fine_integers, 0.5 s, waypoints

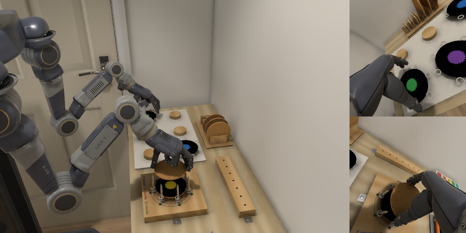R 481 -137 121, 0 1 -100, 97 -22 0, 94, tips 15 -8 124, 24 101 126, 6 102 125, -10 41 59, -21 41 53. L 426 336 60, 0 0 -100, -100 1 0, 96, tips 15 12 123, 24 -106 124, 7 -106 126, -10 -40 66, -21 -39 59. Base. Camera 402 -830 704, 12 86 -50, 99 -15 -3
48121,-13694,12102,-24522,-19533,-14,9436,1466,-787,12429,2354,10078,12593,625,10219,12516,-1001,4140,5901,-2146,4090,5345,42641,33597,6001,22095,-22303,-63,9600,1480,1242,12290,2416,-10592,12420,686,-10619,12565,-985,-4002,6603,-2115,-3894,5931,0,0,0

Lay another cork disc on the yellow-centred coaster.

48145,-13670,9687,-24616,-19608,-5,7945,1501,-85,12547,2352,9995,12646,629,9662,12554,-1012,4157,5866,-2099,4091,5348,42478,33800,5030,22797,-22696,1216,9593,1485,1253,12314,2409,-10613,12454,680,-10641,12561,-987,-4006,6619,-2100,-3906,5860,0,2,1
